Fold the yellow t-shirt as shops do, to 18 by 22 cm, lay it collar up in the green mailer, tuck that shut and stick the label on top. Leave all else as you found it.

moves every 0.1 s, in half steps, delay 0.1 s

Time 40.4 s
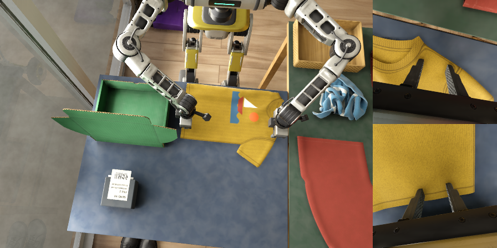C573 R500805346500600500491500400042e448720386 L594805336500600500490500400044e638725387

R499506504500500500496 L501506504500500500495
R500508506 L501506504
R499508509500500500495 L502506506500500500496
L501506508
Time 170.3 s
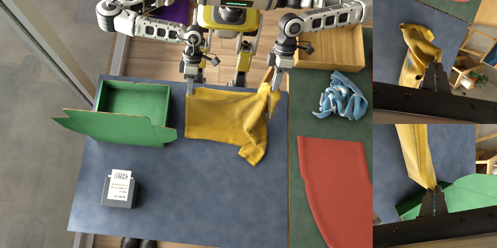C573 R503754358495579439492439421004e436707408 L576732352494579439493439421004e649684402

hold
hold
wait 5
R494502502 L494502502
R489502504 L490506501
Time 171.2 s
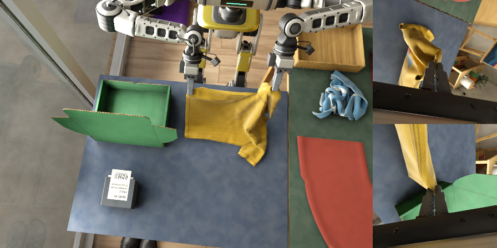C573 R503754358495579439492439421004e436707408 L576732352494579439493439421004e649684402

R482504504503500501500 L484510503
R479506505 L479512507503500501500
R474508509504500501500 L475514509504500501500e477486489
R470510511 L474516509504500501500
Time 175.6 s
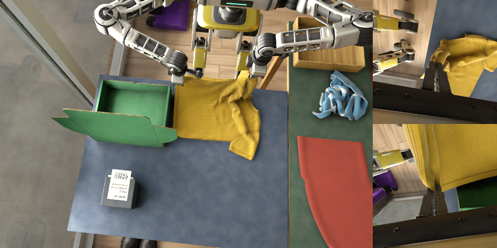C573 R492789390502598519491519402004e429720414 L566767383499600499491499400004e636692385

R502532482520500497500 L500512494e497500497
R500528477518500498500 L500510489e499500498
R498526475515500499500 L502510489
R498520475513500500500 L501508485
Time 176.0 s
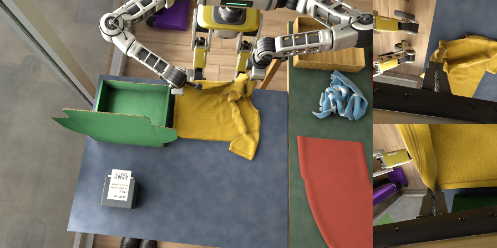C573 R493796386504594533492534406004e433723408 L566769381499600500490500401004e636693385

R500516477511500500500 L498506484
R499510479508500499500 L499504485
R499506485 L499502490
R500504494502500499500
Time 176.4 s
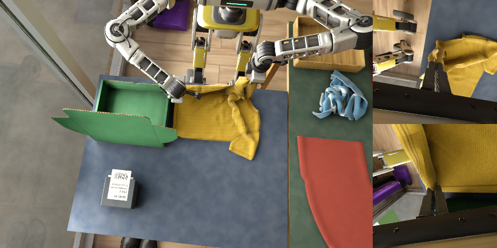C573 R492799381504592540492540409004e437726404 L566770378499600500490500401004e635694384

hold
hold
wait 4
R499498498500500500518 L502498499502498499500
R499496492499502503520
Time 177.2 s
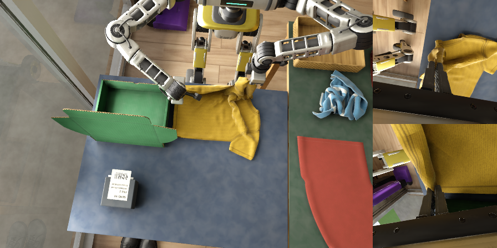C573 R492799381504591540492541409004e438726403 L566770378499600500490499401004e635694384

R502490474493508505500
R504482458488516508500
R509476454486524509500
R515472457486528509497 L500500500499498503500
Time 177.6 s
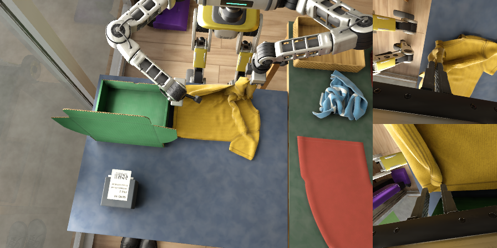C573 R492797376503593536485536408024e439725402 L566770378500600500491500400004e635694384

R518470460486532509500e511476490 L500500500498498505500
R521468463486532509496e511476490 L500500500498500505500
R523468469487532507500e510476492 L500500500498500505500
R522470471487532507500 L501502502498500505500
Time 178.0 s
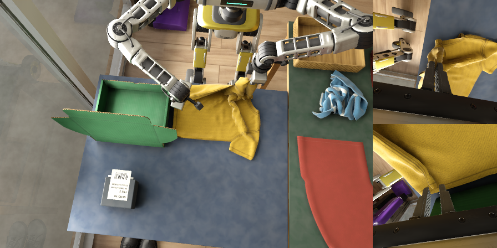C573 R496791367504597526462525411019e442720399 L566770377497600499491499400004e637694384

R523472475488530508500 L500500500498500505500
R526474476486530509496 L500498500498500505500
R526478478486532509500 L500500500498500505500
R526482483487532507500 L500500500498500505500
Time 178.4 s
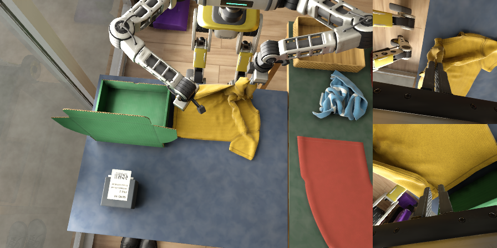C573 R501784361503599516442514420015e445716397 L566770378494600497492496400004e639695386

R524488483493532505500 L500500500499500504500
R524492483498534501497 L500500500499500504500
R523494481502536499500 L500500500498500505500
R522494484503534497500 L500500500498500505500
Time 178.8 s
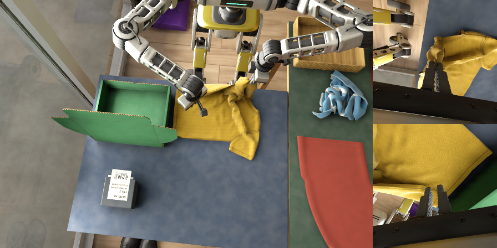C573 R506781358502600510423508436012e448714395 L566770378490599496492495400004e641696387

R522494484503534497500 L500500500499500504500
R523494486501534497500e516492490 L500500500499500504500
R523494486501536497500 L500500500499498504500
R523494486501536497497 L500500500498498505500
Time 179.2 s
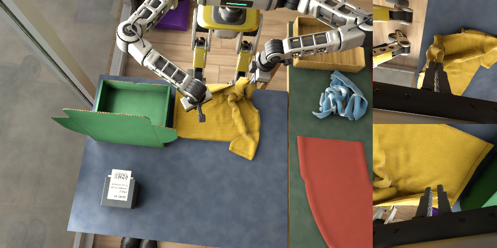C573 R511780354506599510410510458012e452714392 L566770378487599494492493401004e643697388

R523496486503534497500 L500500500498500505500
R523496486503534497500 L500500500499500504500
R523496486503534497500 L500500500499500504500
R521496488503534497500 L500500500499500504500
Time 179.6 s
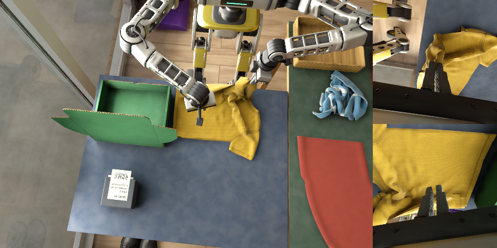C573 R517779351511599510402513486007e455714390 L566770378483598493493492401004e645698389

R522496490501536497500 L501500502498500505500
R524498490501536497500e516492492 L500500500498500507500
R526498489501534497503
R526496491503534497493 L500500500499500504500
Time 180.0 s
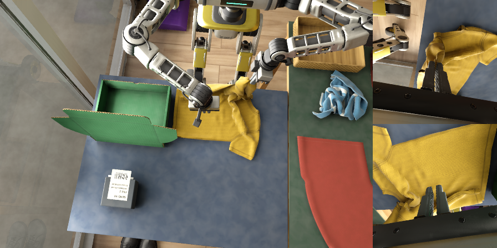C573 R521779349515598508401514509007e457713389 L566770378479597492493490401004e647699390

R527498493503534497500 L500500500499500504500
R528500495503534497500 L501500502498498505500
R530500494501536497500 L500500500498498505500
R532498495503536497500 L500500500498500505500
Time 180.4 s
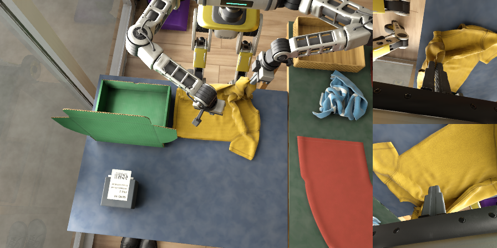C573 R527778347519598506407516534000e460713388 L566770378476597491494489401004e649700391

R535500496507534495500 L500500500499500504500
R535502498511532494500 L500500500499500504500
R537504498512530492500 L500500500499500504500
R541506496514530491500e526508489 L500500500
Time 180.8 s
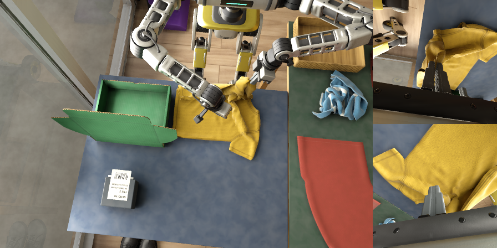C573 R534778346523597505419516557000e464713386 L566770378473596490495488401004e651701392

R545510497514530491500e525508491 L500500500497498503500
R548512498514530491500e525514491 L500500500497498503500
R549514500515530488500e523516492 L500500500499500504500
R551516499515530488500e525520491 L499500498499500504500
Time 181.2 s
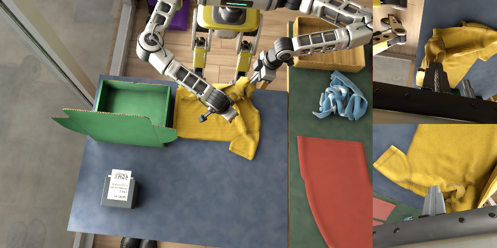C573 R543780346531595509435514575000e470716384 L566770378470595488496486401004e652702393

R551520499514532491500e526522491
R551520501514532491500e523520494 L500500500497500503500
R549520502513530489500 L501500502498500505500
R547522501514530491500
